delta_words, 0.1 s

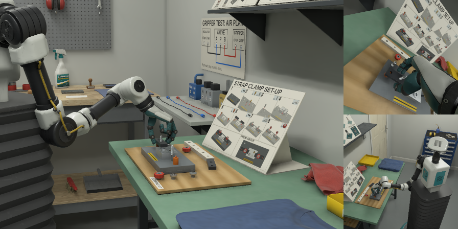R -37 407 1594, 0 100 0, 95 0 31, 36, tips 15 21 124, 24 73 125, 6 73 126, -10 40 63, -21 40 56. Base. Camera 481, 0 19 98, 100 0 0

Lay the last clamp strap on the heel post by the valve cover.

R right 0 open 1t500500500i500500500m500500500r500500503l500500502 B500500500
